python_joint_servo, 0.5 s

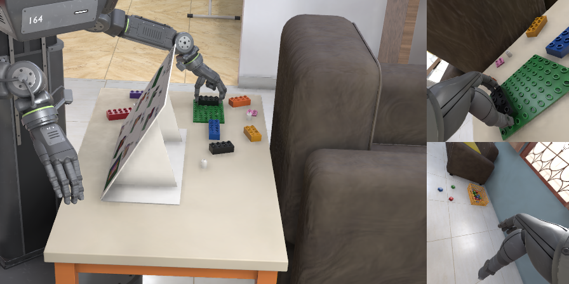R joints 54 58 -68 115 39 -69 59, 520 -229 241, 0 0 -100, 100 0 0, 81, tips 13 -10 103, 18 89 104, 3 90 105, -11 90 102, -24 88 86. L joints -49 4 62 86 70 -36 -36, -10 580 24, 1 0 -100, -65 -76 -1, 58, tips 13 -4 105, 20 -74 105, 5 -74 104, -9 -36 47, -18 -35 43. Torso joints 671. Base. Camera 1544 -783 923, -66 60 -45, 65 76 5
right.servo_j([0.941, 1.013, -1.178, 2.005, 0.673, -1.196, 1.036])
right.gripper.move(0.081)
right.move_thumb(0.013, -0.010, 0.103)
right.move_index(0.018, 0.089, 0.104)
right.move_middle(0.003, 0.090, 0.105)
right.move_ring(-0.011, 0.090, 0.102)
right.move_little(-0.024, 0.088, 0.086)
left.servo_j([-0.853, 0.073, 1.082, 1.503, 1.217, -0.630, -0.622])
left.gripper.move(0.058)
left.move_thumb(0.013, -0.004, 0.105)
left.move_index(0.020, -0.074, 0.105)
left.move_middle(0.005, -0.074, 0.104)
left.move_ring(-0.009, -0.036, 0.047)
left.move_little(-0.018, -0.035, 0.043)
torso.move(0.671)
base.move(0.000, 0.000, 0.000)

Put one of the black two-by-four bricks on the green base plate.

right.servo_j([0.942, 1.015, -1.177, 2.006, 0.676, -1.196, 1.034])
left.servo_j([-0.863, 0.067, 1.084, 1.524, 1.206, -0.640, -0.602])
left.gripper.move(0.062)
left.move_thumb(0.014, -0.002, 0.105)
left.move_index(0.020, -0.077, 0.106)
left.move_middle(0.005, -0.075, 0.104)
